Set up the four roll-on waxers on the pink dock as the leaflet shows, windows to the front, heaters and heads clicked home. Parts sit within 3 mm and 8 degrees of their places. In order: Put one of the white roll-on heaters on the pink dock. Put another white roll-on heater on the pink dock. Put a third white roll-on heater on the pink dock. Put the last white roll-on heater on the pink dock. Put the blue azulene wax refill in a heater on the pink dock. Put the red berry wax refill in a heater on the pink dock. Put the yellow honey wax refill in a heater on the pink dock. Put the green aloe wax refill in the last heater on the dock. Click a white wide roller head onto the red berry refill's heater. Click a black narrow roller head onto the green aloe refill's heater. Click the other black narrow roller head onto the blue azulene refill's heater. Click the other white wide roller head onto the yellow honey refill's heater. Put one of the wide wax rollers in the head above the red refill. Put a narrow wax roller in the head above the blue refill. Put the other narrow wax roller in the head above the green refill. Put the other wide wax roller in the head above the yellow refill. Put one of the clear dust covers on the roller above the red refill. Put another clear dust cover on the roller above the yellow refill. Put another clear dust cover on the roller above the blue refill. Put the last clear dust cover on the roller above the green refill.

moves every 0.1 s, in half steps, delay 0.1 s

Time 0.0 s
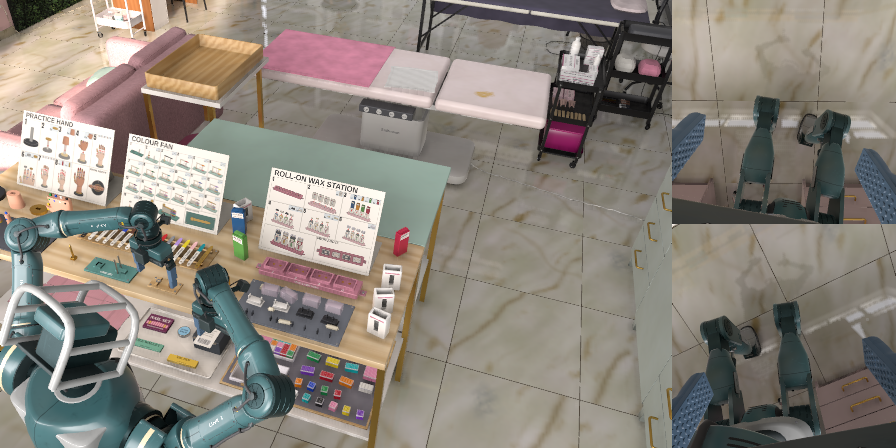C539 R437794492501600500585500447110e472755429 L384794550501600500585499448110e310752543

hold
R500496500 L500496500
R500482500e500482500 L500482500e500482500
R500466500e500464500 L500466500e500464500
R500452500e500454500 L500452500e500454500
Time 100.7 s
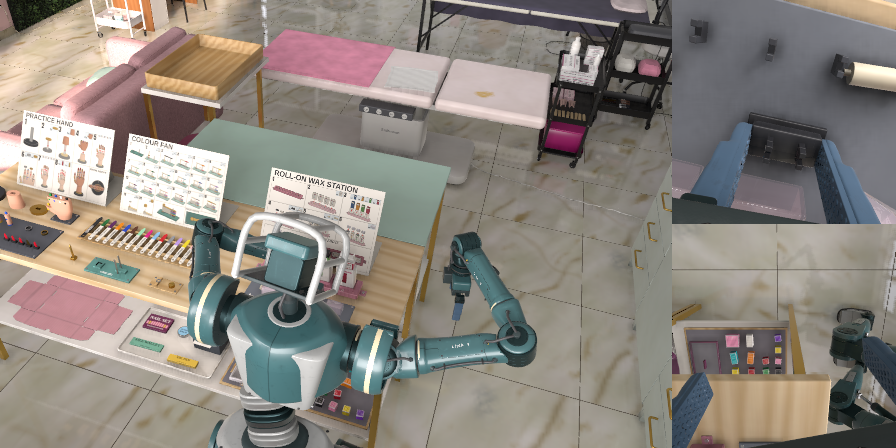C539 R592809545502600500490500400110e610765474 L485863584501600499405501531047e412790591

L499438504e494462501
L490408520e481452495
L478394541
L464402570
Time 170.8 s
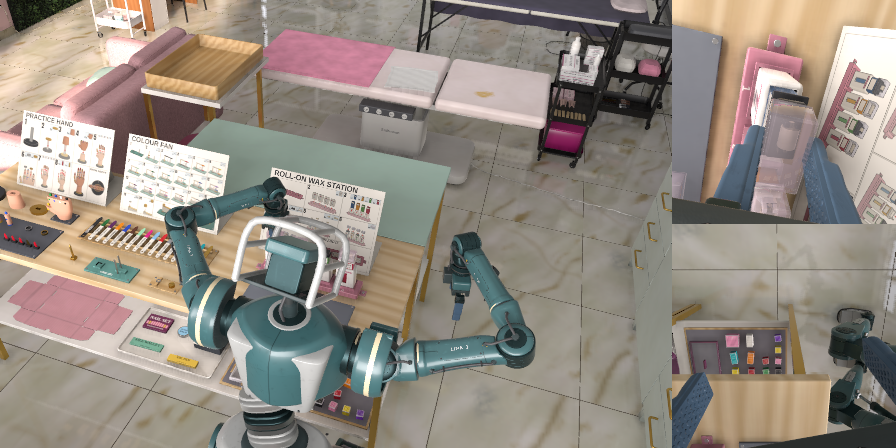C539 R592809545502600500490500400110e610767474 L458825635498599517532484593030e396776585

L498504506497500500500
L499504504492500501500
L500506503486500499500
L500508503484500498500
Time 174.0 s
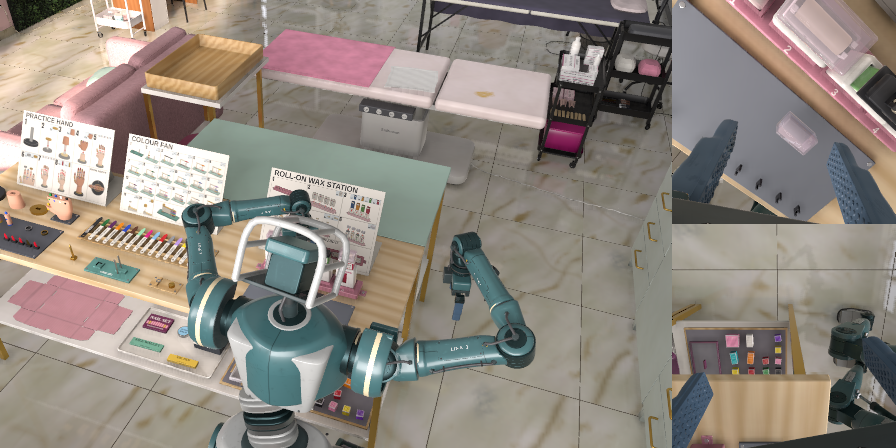C539 R592809545502600500490500400110e610767474 L484827604500600501600500496071e410777590

L539584449500558500500
L526602467500538500500
L513602483498518499500
L503582492498506499500
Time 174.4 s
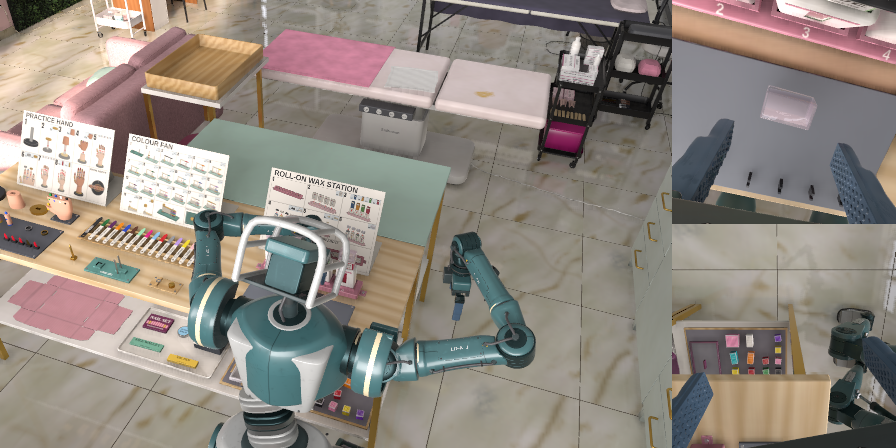C539 R592809545502600500490500400110e610767474 L490845596500600501594500467071e415787592

L501554498
L500526500
hold
hold
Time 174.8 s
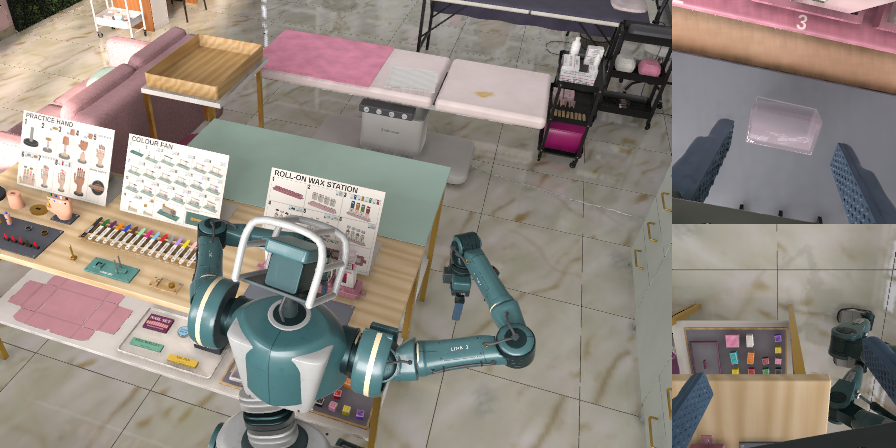C539 R592809545502600500490500400110e610767474 L490854596501600500594500466071e416791592

hold
hold
hold
L500498500
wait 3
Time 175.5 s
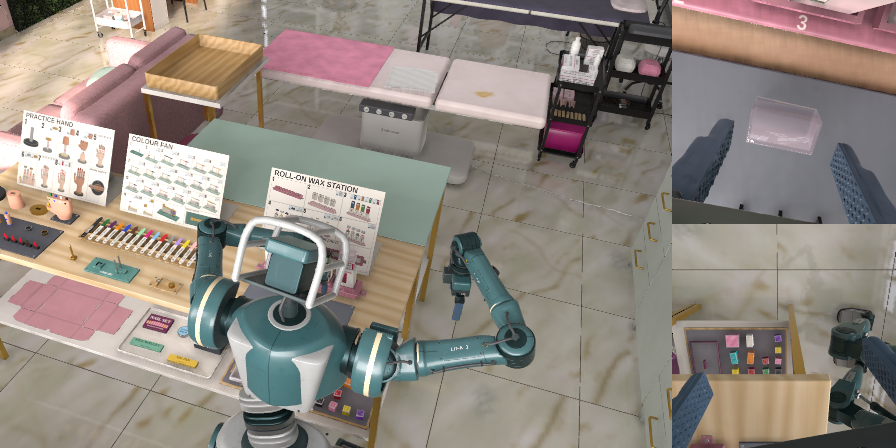C539 R592809545502600500490500400110e610767474 L490854596501600500594500466071e415790592

L500518503e500500500
L499534504
L499540502
L500534500500500500476
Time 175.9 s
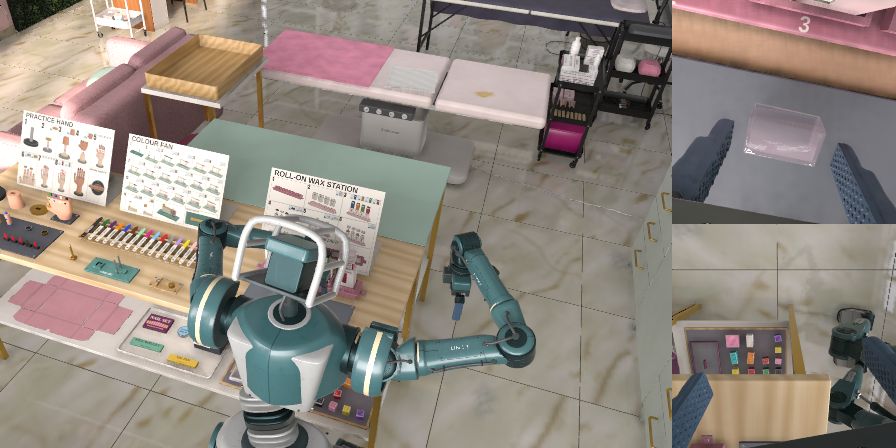C539 R592809545502600500490500400110e610767474 L490860596500600500594500466071e416792592

L500520500
L500508500
hold
hold
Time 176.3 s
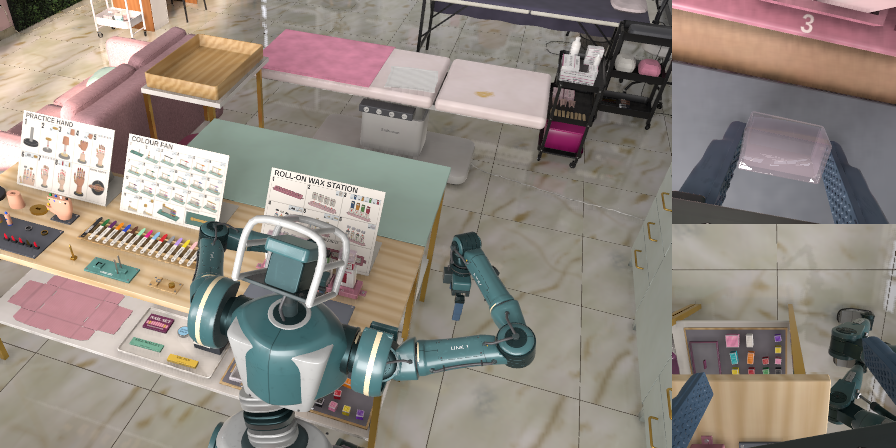C539 R592809545502600500490500400110e610767474 L490862596501600500594500466054e416793592

hold
L500496500
L500474500500500500490
L500444500
L502412501
L502392504
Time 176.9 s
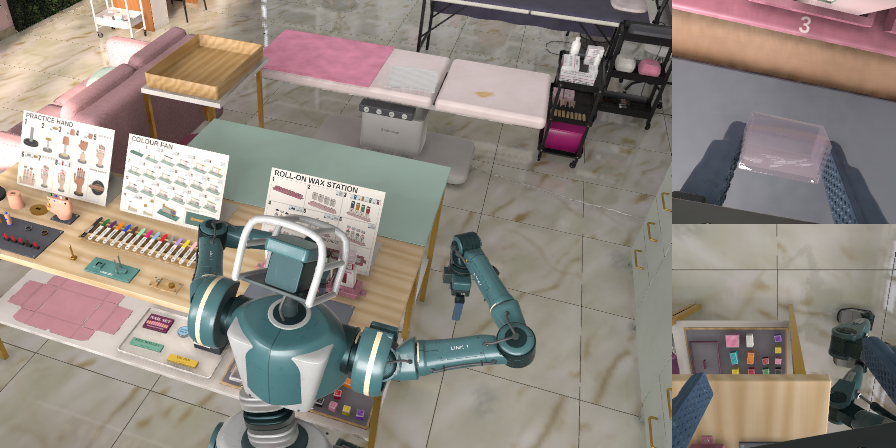C539 R592809545502600500490500400110e610767474 L490854596501600500594499466054e415789592

L503380512501500498500
L506382525502500497500
L515394552506498495500
L524412577510496490500
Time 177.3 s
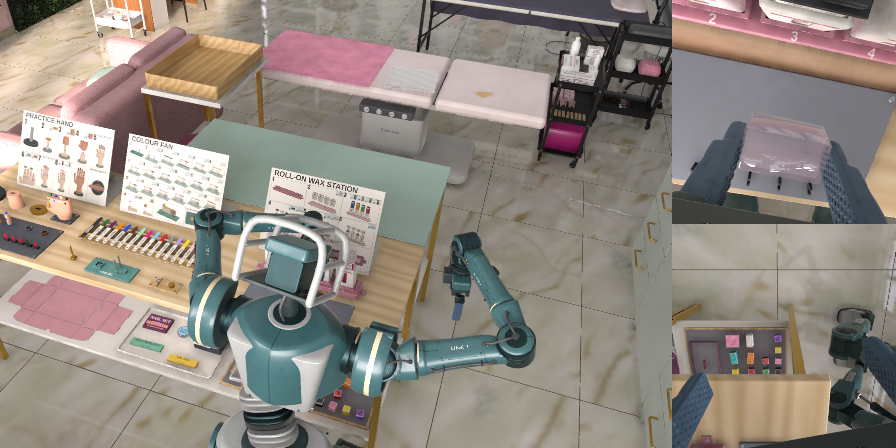C539 R592809544502600500490500400110e610767474 L491827602503600503594498466054e416778591

L531430594514496488500
L530446599515496487500
L522486573510498490500
L512520540508500493500
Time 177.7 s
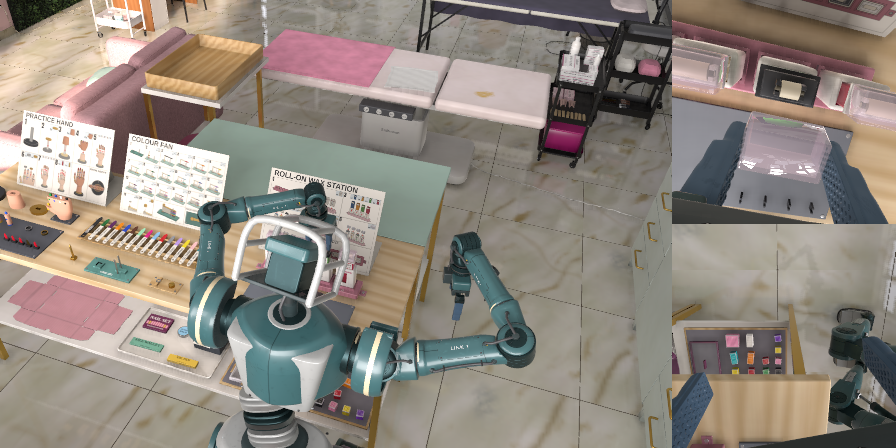C539 R592809545502600500490500400110e610767474 L496816619511599511595493468054e421774592

L505526516
L501510506
hold
hold
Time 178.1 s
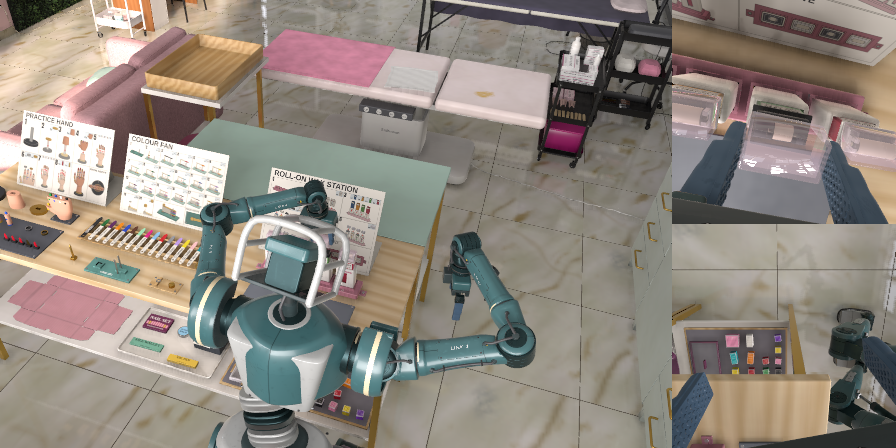C539 R592809545502600500490500400110e610767474 L497820622512598513594492468054e420776592

hold
L500506497
L499510494
L499514494e494498498
L500514497
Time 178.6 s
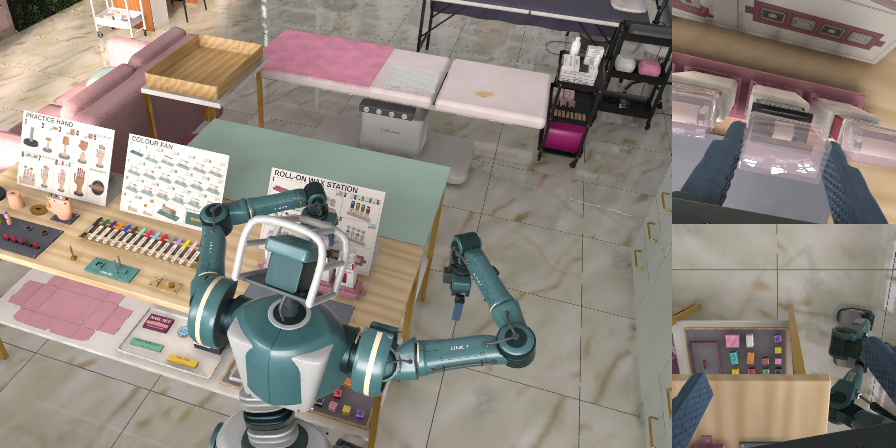C539 R592809545502600500490500400110e610767474 L497822621512598513594492468054e420776592

L498514499
L498516499
L498516499
L500512500
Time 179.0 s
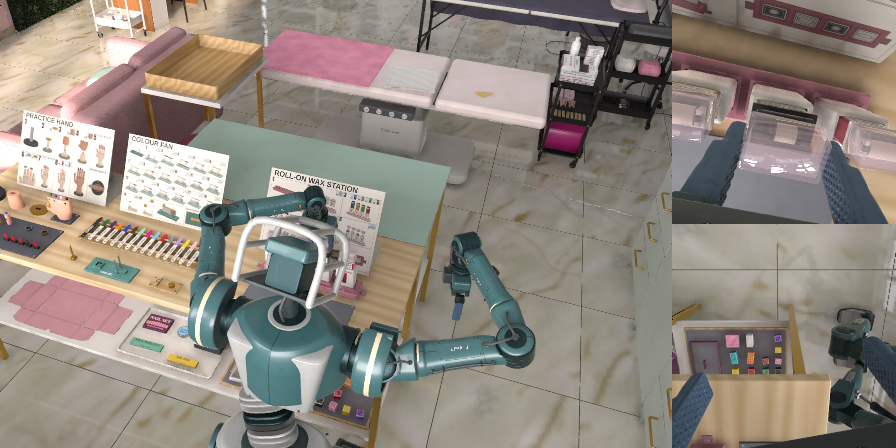C539 R592809545502600500490500400110e610767474 L497825621512598513594492468054e419777592

L503506502
L505502504499500502500
L505504504495500506500
L503506502490500510500
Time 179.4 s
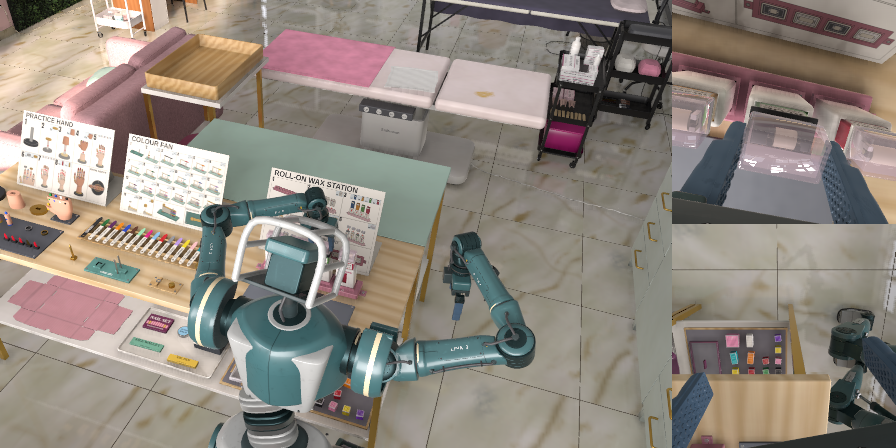C539 R592809545502600500490500400110e610767474 L498826622509599510595494468054e421778592

L502508501489500511500
L500510500489500511500
L500512500490500510500
L500510500492500507500
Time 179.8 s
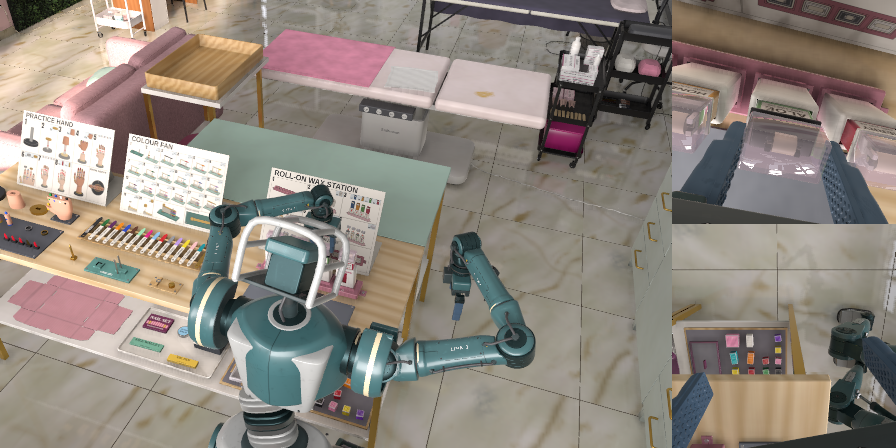C539 R592809545502600500490500400110e610767474 L498828622502600502595499468054e428778592

L500506500495500504500
hold
hold
hold
